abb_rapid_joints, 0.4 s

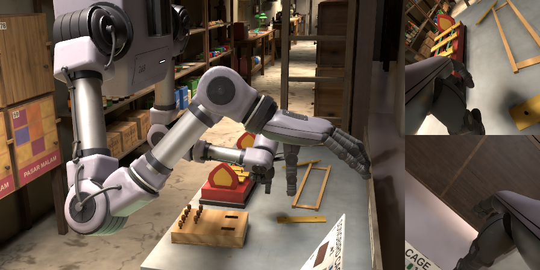R joints 11 27 132 23 -80 11, 522 -326 439, 36 1 -93, 92 14 36, 96, tips 15 -12 123, 26 105 124, 5 106 125, -16 106 122, -40 102 103. L joints -11 2 95 -33 -95 108, 299 386 96, 2 -1 -100, 31 -95 1, 23, tips 15 -20 109, 23 -72 110, 5 -43 74, -11 -40 66, -27 -38 59. Torso joints 638. Base. Camera 554 -1054 728, -30 91 -29, 95 30 -3
T_ROB_R: MoveAbsJ [10.8,27.3,131.7,23.4,-80.3,11.1], vmax, fine, tool0;
T_ROB_R: g_MoveTo 96.0;
T_ROB_R: Set_thumb [15.0,-12.1,123.1];
T_ROB_R: Set_index [25.9,105.4,124.4];
T_ROB_R: Set_middle [5.0,106.3,125.3];
T_ROB_R: Set_ring [-16.1,106.2,121.7];
T_ROB_R: Set_little [-39.7,102.0,103.2];
T_ROB_L: MoveAbsJ [-10.7,1.5,95.2,-33.2,-95.4,108.3], vmax, fine, tool0;
T_ROB_L: g_MoveTo 23.1;
T_ROB_L: Set_thumb [15.1,-19.9,108.6];
T_ROB_L: Set_index [23.2,-72.4,110.0];
T_ROB_L: Set_middle [5.0,-43.4,74.4];
T_ROB_L: Set_ring [-11.3,-40.2,65.8];
T_ROB_L: Set_little [-27.0,-37.6,59.4];
Set_torso [637.6];
Set_base [0.0,0.0,0.0];

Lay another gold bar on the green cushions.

T_ROB_L: MoveAbsJ [-5.3,1.3,88.8,-33.0,-95.5,110.1], vmax, fine, tool0;
T_ROB_L: g_MoveTo 27.4;
T_ROB_L: Set_thumb [15.1,-17.4,108.6];
T_ROB_L: Set_index [23.2,-74.9,110.0];
T_ROB_L: Set_middle [5.0,-43.4,73.9];
T_ROB_L: Set_ring [-11.4,-40.2,65.6];
T_ROB_L: Set_little [-27.3,-37.9,58.7];
Set_base [0.1,-0.3,0.0];
